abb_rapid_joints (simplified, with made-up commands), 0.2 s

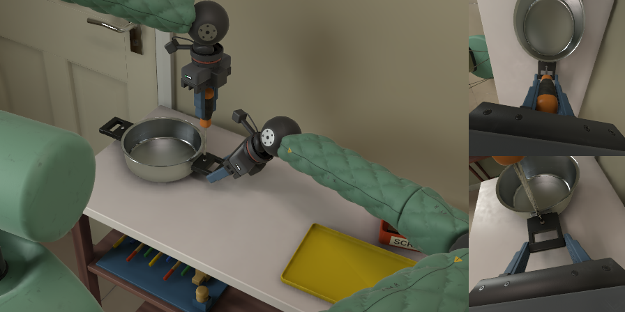R joints 87 31 -95 102 -74 44 -31, 754 108 47, -2 69 -73, 100 3 0, 66. L joints -53 145 54 106 116 -72 -42, 753 151 201, 0 0 -100, 99 -15 0, 28. Torso joints 546. Base. Camera -202 -455 972, 68 38 -62, 51 -86 4
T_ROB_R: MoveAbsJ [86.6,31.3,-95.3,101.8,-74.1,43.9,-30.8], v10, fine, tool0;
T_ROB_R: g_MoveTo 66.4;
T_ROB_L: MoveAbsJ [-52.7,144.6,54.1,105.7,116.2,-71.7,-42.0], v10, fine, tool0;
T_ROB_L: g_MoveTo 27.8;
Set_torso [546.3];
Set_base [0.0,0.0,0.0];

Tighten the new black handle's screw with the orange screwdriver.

T_ROB_R: MoveAbsJ [86.7,31.3,-95.4,101.8,-74.1,44.0,-30.6], v10, fine, tool0;
T_ROB_R: g_MoveTo 56.4;
T_ROB_L: MoveAbsJ [-50.1,146.3,50.7,105.7,118.3,-69.6,-17.1], v80, fine, tool0;
T_ROB_L: g_MoveTo 0.0;
Set_torso [544.4];
